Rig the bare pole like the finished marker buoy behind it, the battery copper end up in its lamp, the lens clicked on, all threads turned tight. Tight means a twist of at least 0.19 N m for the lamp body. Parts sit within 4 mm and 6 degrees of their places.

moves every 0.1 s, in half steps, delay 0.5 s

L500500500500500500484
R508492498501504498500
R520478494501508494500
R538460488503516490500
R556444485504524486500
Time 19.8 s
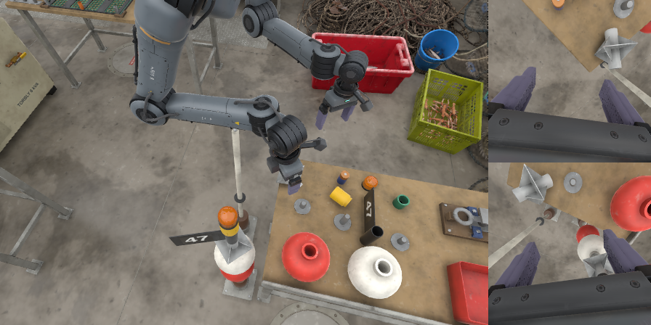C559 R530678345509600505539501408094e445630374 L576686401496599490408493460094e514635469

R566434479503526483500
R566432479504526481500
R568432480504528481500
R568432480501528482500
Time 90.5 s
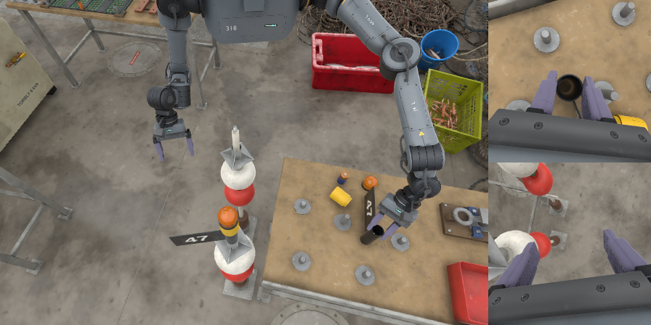C559 R442708381508590458402501482094e432703478 L605718316464585461426500568037e612633414

L455442505500464500500
L452454506500464500500
L446462507500464500500
L441474509502464501500
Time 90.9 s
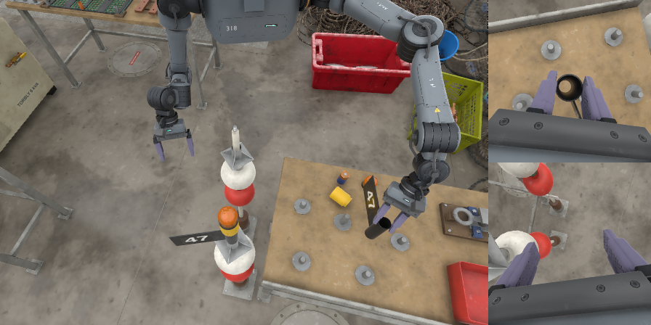C559 R442708381508590458402501482094e432703478 L602699315471585456417500555037e621620419

L437480511499462502500
L434482512499462502500
L437484511500464500500
L448486508500472500500
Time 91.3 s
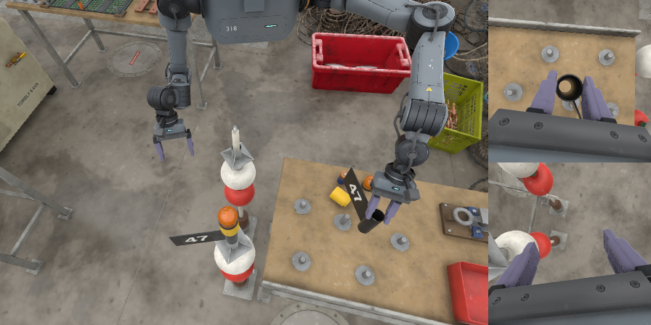C559 R442708381508590458402501482094e432704477 L592687316484584449405501530037e624613422

L464490506500480500500
L484494504502488501500
hold
L500500500
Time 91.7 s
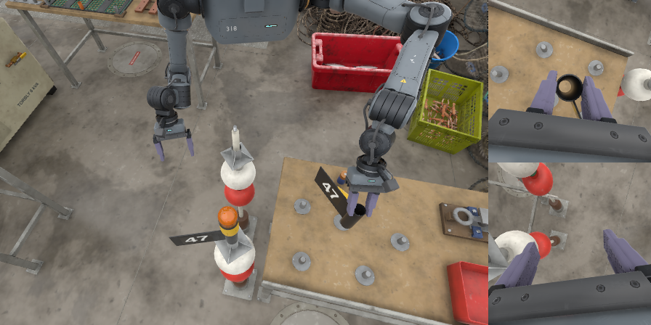C559 R442708381508590458402501482094e432704477 L578682319499584446400500502037e619611419

hold
hold
hold
R500496500 L500496500
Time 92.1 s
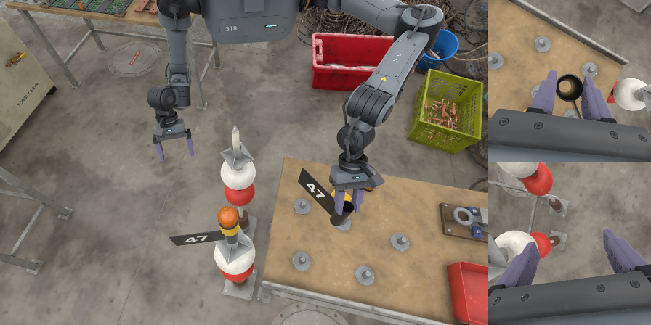C559 R442708381508590458402500482094e432704477 L572680320506584446401500489037e612610414

R500486500e502484501 L500486500e498480499
R500472500e503468502 L500472500e498464499
R501460498e502460501 L500458500e500458500
R500452500e493460496 L500450500e500456500
R500452500e493460496 L500450500e500456500
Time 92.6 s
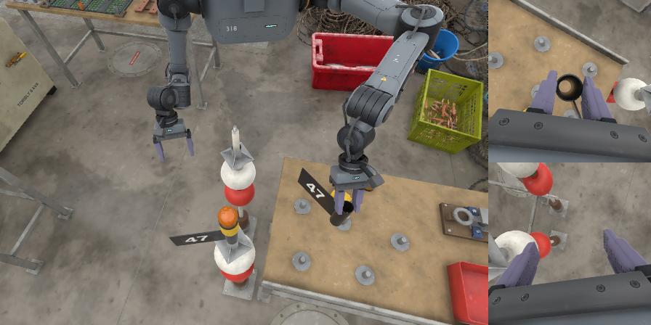C559 R442708381508590458402501482094e432704477 L572681320506584447401500489037e612610414

R500458500e498460499 L500458500e500460500
R500462500e502460501 L500462500e500462500
R500460500e500460500 L500460500e500460500
R500460500e500460500 L500460500e500460500
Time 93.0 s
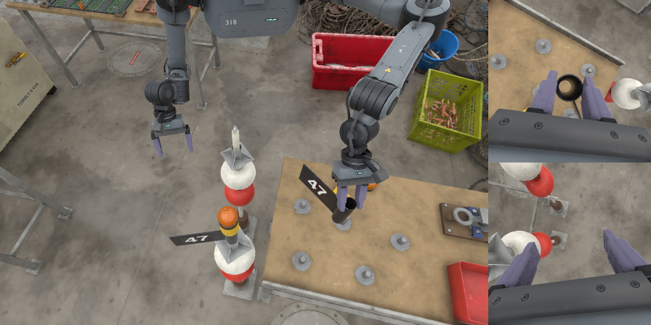C559 R442701381508590458402501482094e432698477 L572673320506584447401500489037e612603414

R500460500e500460500 L500460500e500460500
R500462500e502460501 L500460500e500460500
R500462500e502460501 L500460500e500460500
R500464500e503460502 L500464500e500462500
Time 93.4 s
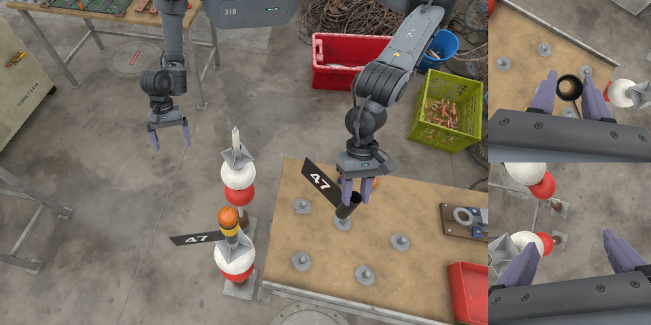C559 R442691381508590458402501482094e431689477 L572664320506584447401500489037e612594414

R500472500e510462506 L500472500e498466499
R500486500e509476505 L500486500e498480499
Re503492502
hold
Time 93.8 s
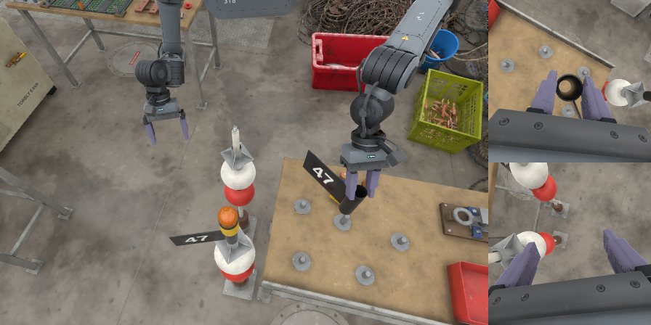C559 R442682381508590458402501482094e431680477 L572655320506584447401500489037e612585414

hold
R501498498
B499498501
B497493504
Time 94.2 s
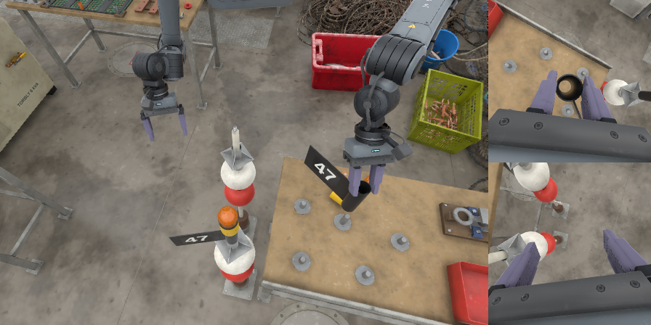C559 R442677381508590458402501482094e433672478 L572650320506584447401500489037e612578414

B495487508
B493481512
B491475515
B488469518
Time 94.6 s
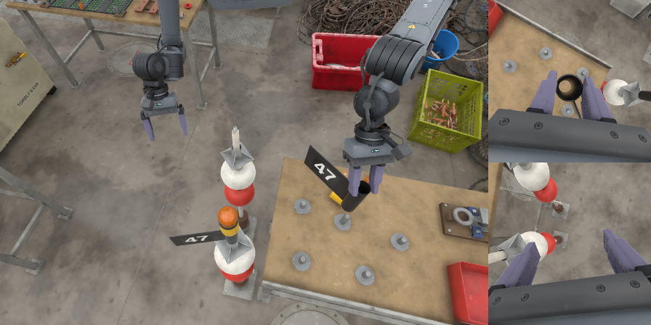C559 R442677381508590458402501482094e432673478 L572650320506584447401500489037e612578414

B486464522
B485460525
B483455527
B482450530
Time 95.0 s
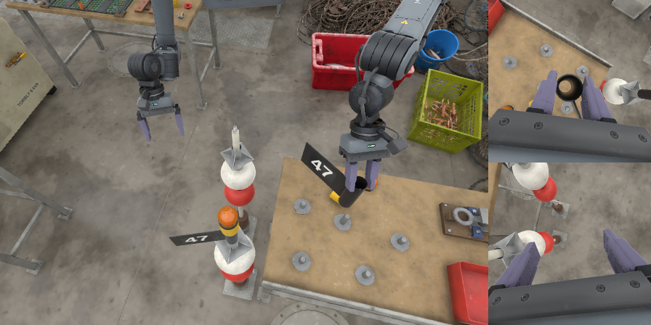C559 R438677381510590458402501479094e427673478 L570650323507584447401500486037e609578418

B480446533
B479443535
B478440536
B478437538
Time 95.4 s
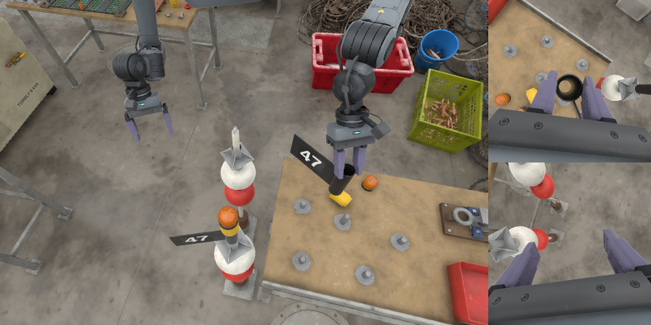C559 R429677381512590459404501472094e412672477 L564650333511584447402500479037e597578429

B477436539
B476434540
B476433540
B476432541
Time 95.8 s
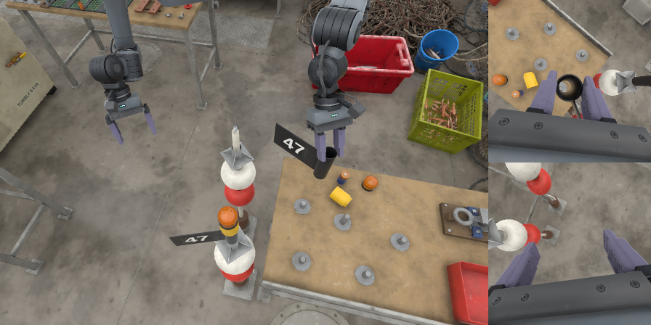C559 R416677380516590461407501462094e390672473 L555650346516584449405500469037e579578444

B476433541
B476434540
B477435539
B477437538
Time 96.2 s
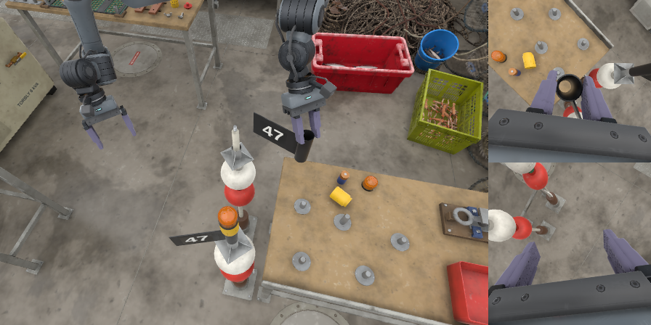C559 R400677377521590463413501451094e363672466 L542650360522584451409500458037e554578460

B478439537
B479442535
B480445533
B481449531
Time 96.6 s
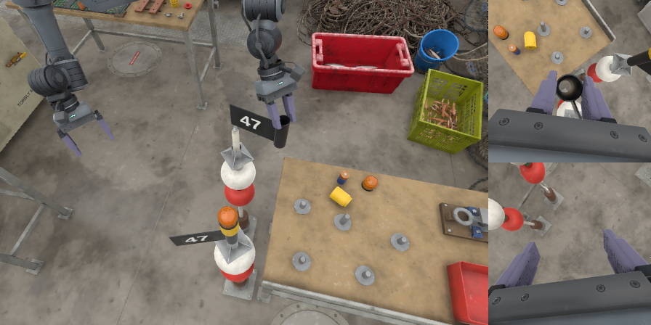C559 R384677371526590466419501441094e337672456 L528650372528584454415500447037e527578474

B483454528
B485459525
B486463522
B488469519
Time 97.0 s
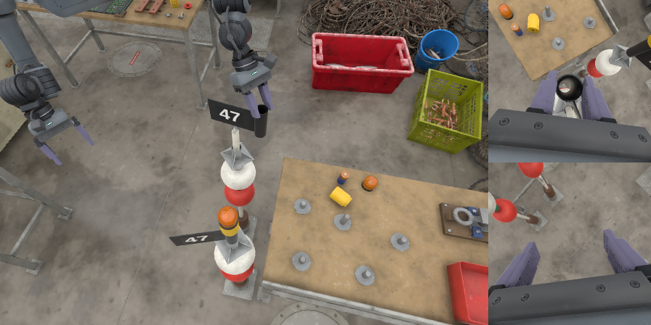C559 R371677365529590469427500432094e314672443 L513650382533584458422500438037e500578483

B490474516
B492480513
B495486509
B497492505
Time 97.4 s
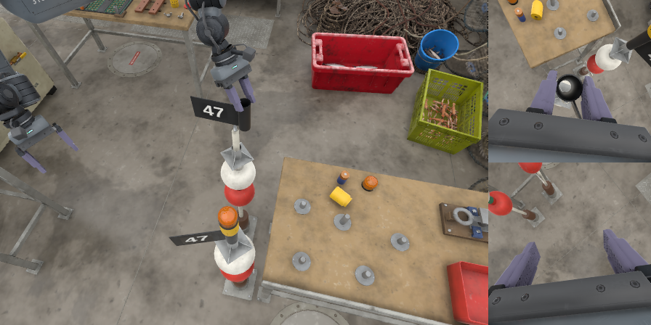C559 R361677359532590472432500426094e297672432 L502650388537584461427500431037e480578488

hold
hold
hold
hold
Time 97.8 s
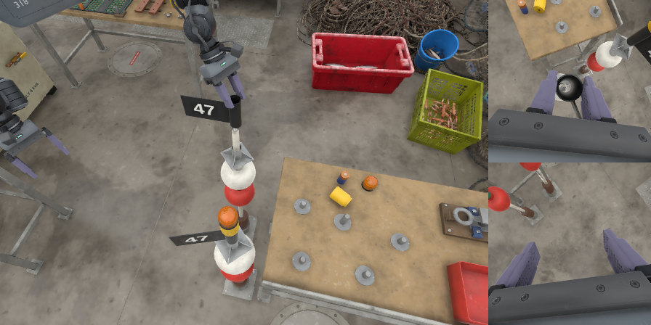C559 R356677355533590473436500423094e288673425 L495650391538584462430500428037e467578490

hold
L501518503
L500538504
L500558504
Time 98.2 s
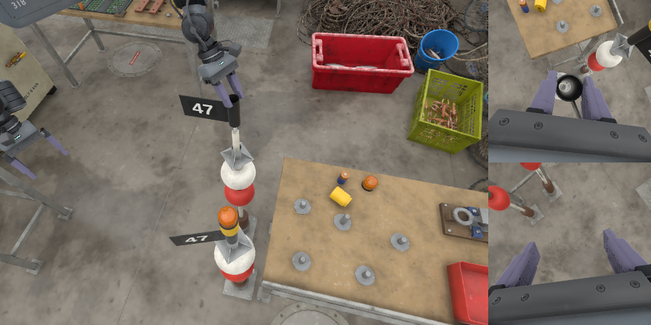C559 R356677355533590473436501423094e287673423 L495650391539584463431500428037e465578490

L499570502
L500584500
L500592500
L500590500
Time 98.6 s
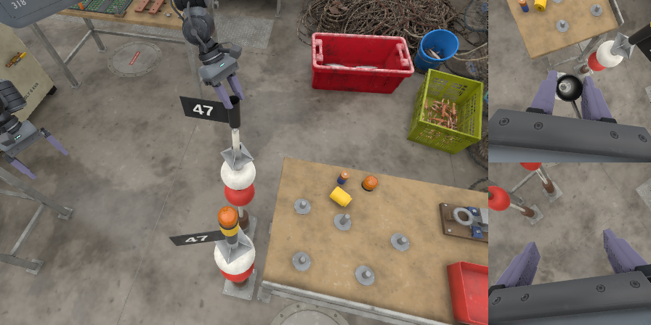C559 R356677355533590473436501423094e287672423 L495653392539584463431500428037e466579490

L500578500
L500558500
L500538500
L502520501
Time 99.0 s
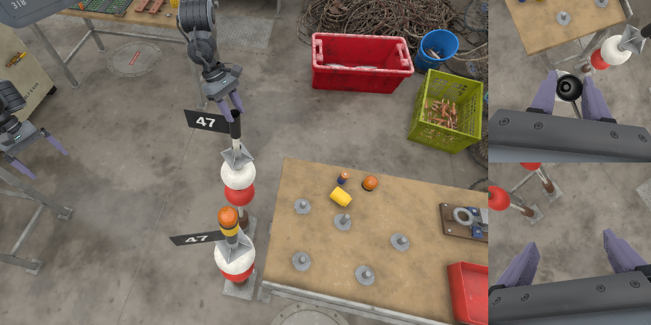C559 R356677355533590473436501423094e287672423 L495669392539584463431500428037e466587489

hold
L499500502
L499500502500498500500
hold
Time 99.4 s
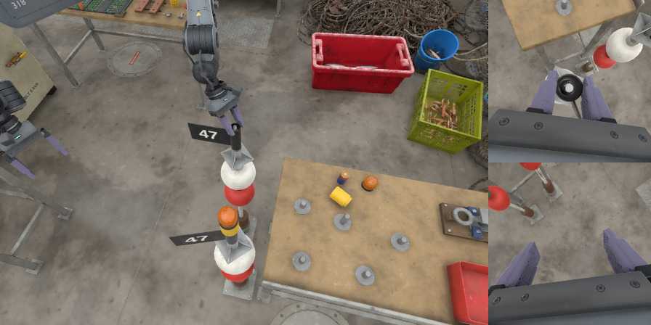C559 R356677355533590473436500423094e287672423 L495685392539584463431500428037e465596487

hold
L500500500500500500531
hold
hold
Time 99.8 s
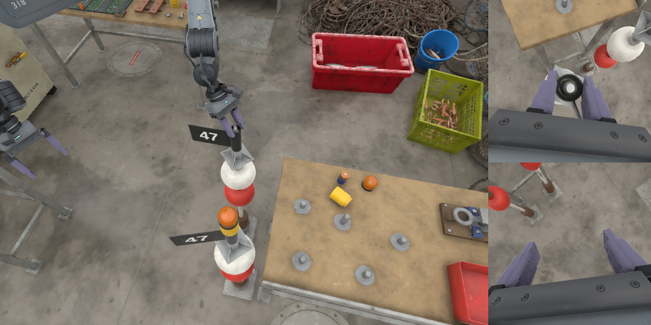C559 R356677355533590473436501423094e287673423 L495687392539584463431500428037e464598487

hold
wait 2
L499496502
L495478504e504480505
L491456511
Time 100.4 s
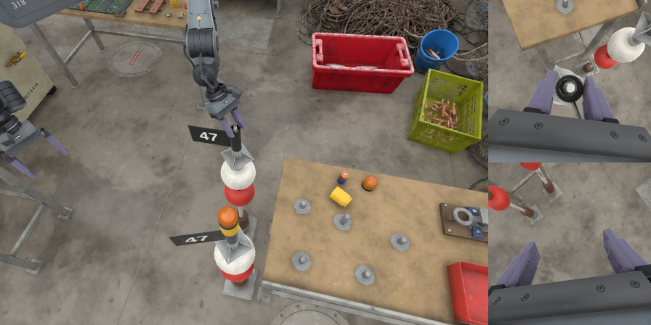C559 R356677355533590473436501423094e287673423 L495687392539584463431500427048e464598487

L483438527501498503500
L473438549504494505497
L473478572509488508500
L477526589513484513500
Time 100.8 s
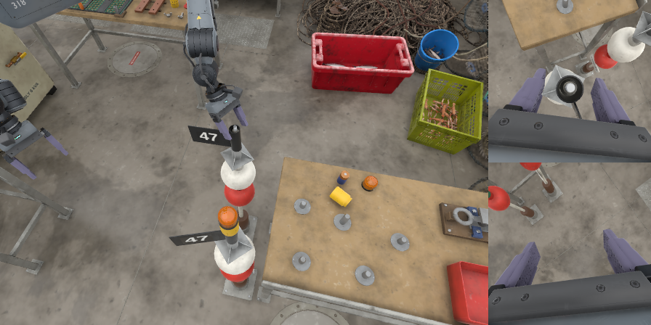C559 R356677355533590473436501423094e287673423 L495686392539584463431500427068e464598487

L485558594515480518500
L494570587514476520500
L504576579514476520500
L509580573514476520500e500530512
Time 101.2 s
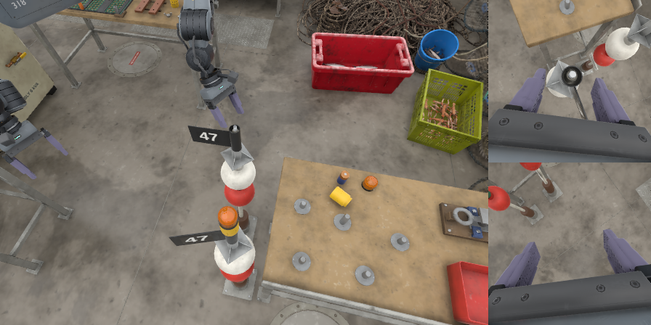C559 R356677355533590473436501423094e287673423 L491675398539585464433499426068e467590493

L511584570513474522500e498530503
L513584568512474523500
L514584567511474525500
L513580564510476522500
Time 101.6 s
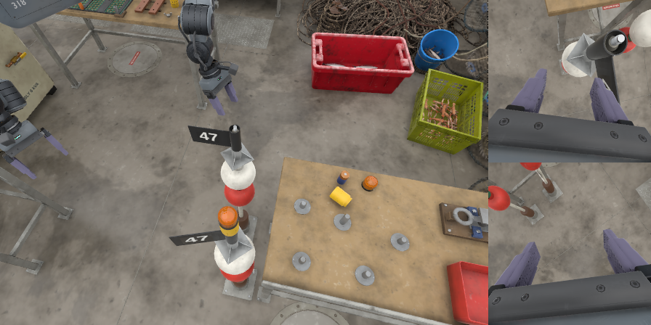C559 R356677355533590473436501423094e287673423 L487684418532592478445499417065e469593502

L509566550506482518500
L506546536503486514500
L505522519
L502506504
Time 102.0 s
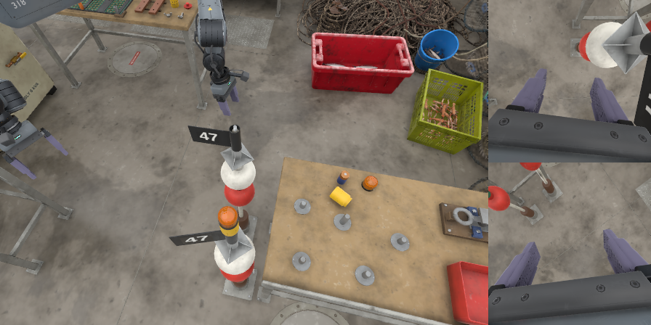C559 R356677355533590473436501423094e287672423 L489703433519598492462500407065e469601504

hold
hold
hold
B501503498
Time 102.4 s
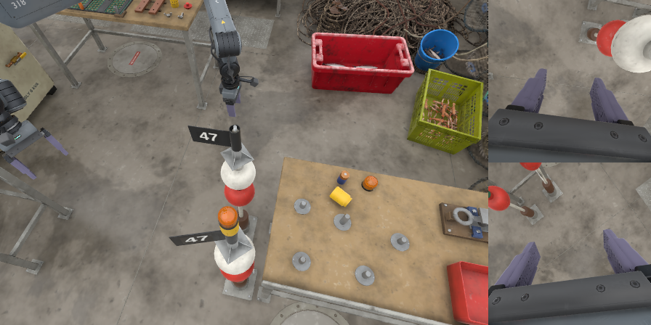C559 R356677355533590473436501423094e287672423 L491717445505600499477500403065e468608505

B504509494
B506515490
B508521486
B511526482
B513531478
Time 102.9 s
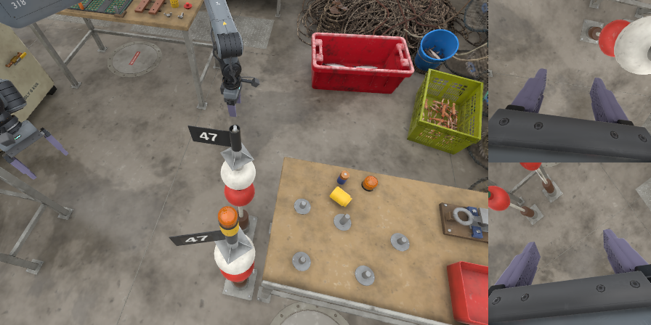C559 R356677355533590473436501423094e287672423 L491718446504600499477500403065e467609505

B515536475
B518542472
B520546469
B522550465
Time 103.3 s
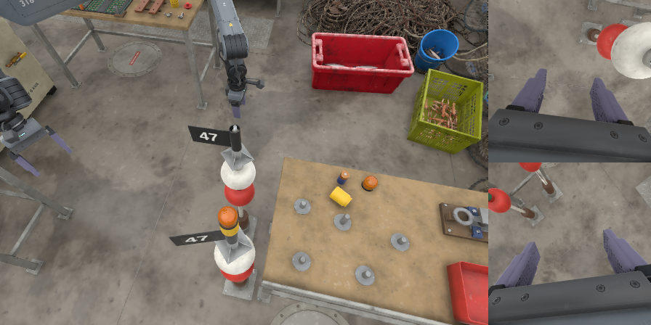C559 R359677358532590472434501425094e291672427 L497718443504600499474500403065e474609504

B523553463
B524556460
B526559459
B527562457
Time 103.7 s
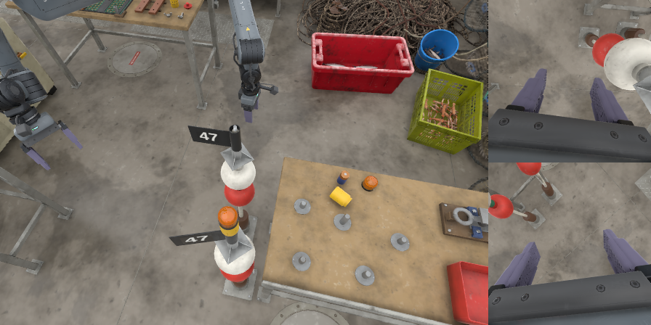C559 R366677363530590470428501431094e303672437 L510718437504600498466500406065e491609499

B528563456
B529564455
L498500499 B529565454
B529565455
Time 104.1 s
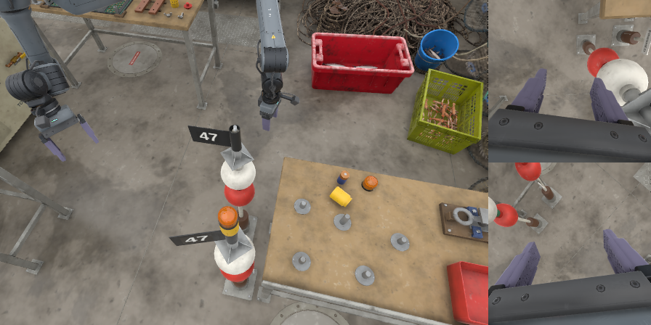C559 R376677369526590466420501440094e322672450 L529718426504600498455500411065e516609490

B529565455
B528565455
B528563456
B527561458
